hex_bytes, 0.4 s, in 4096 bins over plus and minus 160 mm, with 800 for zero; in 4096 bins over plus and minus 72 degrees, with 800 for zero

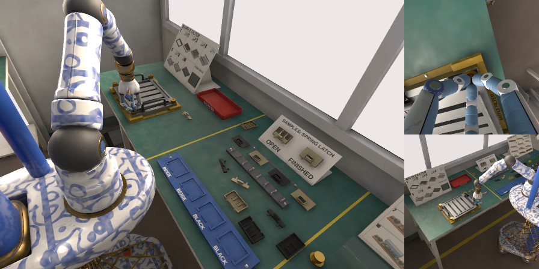R -288 614 875, 0 100 1, -95 0 32, 6, tips 0 -11 146, 10 4 146, -9 6 146. Base. Camera 677, 4 66 75, 100 -6 0

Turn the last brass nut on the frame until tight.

8037F6804808809DA2F1F8008008007FF7FE7F3800800800800800800
